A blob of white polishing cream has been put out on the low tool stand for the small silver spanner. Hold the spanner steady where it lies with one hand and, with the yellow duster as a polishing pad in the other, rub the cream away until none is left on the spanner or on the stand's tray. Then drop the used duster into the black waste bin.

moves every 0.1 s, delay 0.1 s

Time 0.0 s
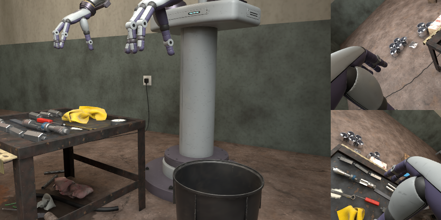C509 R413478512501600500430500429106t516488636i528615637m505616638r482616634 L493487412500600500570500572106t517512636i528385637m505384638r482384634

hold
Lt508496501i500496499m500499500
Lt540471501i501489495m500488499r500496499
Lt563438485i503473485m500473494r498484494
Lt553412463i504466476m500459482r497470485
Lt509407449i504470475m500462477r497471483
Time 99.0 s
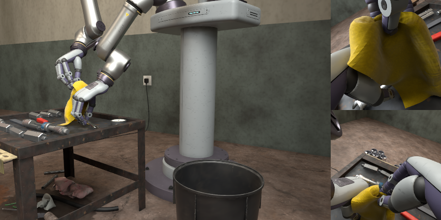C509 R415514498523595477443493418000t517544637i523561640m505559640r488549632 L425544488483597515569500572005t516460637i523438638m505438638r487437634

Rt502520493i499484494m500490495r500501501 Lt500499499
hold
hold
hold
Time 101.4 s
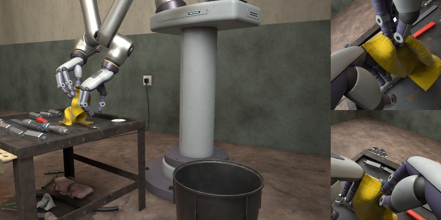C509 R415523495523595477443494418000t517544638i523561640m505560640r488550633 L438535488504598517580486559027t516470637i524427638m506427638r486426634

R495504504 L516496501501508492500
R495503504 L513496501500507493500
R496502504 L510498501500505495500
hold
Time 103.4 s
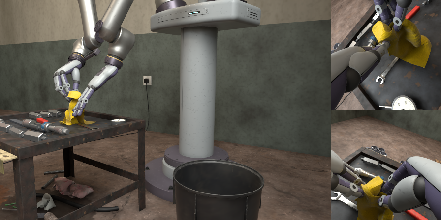C509 R413525497523595477443494418000t517544638i523561640m505559640r488550633 L445533488519597517584476548021t562392591i532351616m506360634r480359623

Lt475517510m500590445r508601449
Lt484511504i498514508
Lt493505501i499507503r501513474
Lt499503501m500502491r500503490
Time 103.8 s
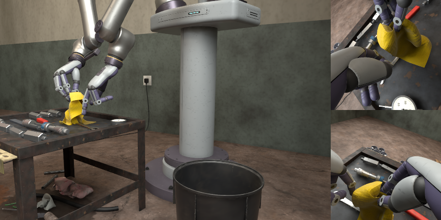C509 R413525497523595477443494418000t517544638i523561640m505560640r488550633 L445533488519597517584476548000t537412604i530374632m505471589r489474584

Lr500501494
Lt500502500
Lt500501500
hold
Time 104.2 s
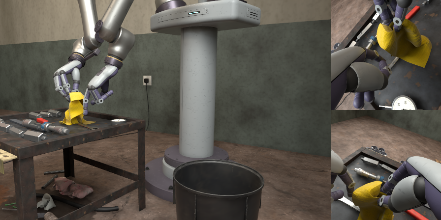C509 R413525497523595477443494418000t517544638i523561640m505560640r488550633 L445533488519597517584476548000t536414604i529376632m505472583r489475577

hold
hold
L498507502501502497500
L495514503502504494500
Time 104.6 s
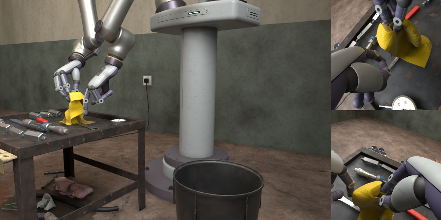C509 R413525497523595477443494418000t517544638i523561640m505560640r488550633 L445533489519597517584475548000t536414604i529376632m505472583r489475577

L491515505502504494500
L487512508501503497500
L487510509501502499500
L490509508
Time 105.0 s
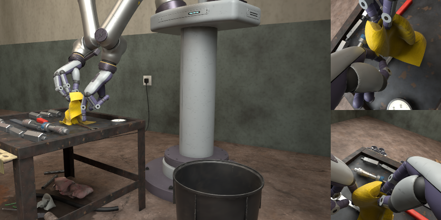C509 R413525497523595477443494418000t517544638i523561640m505560640r488550633 L441540492527595517584468543000t536414604i529376632m506472583r489475577

L494506505
hold
hold
hold
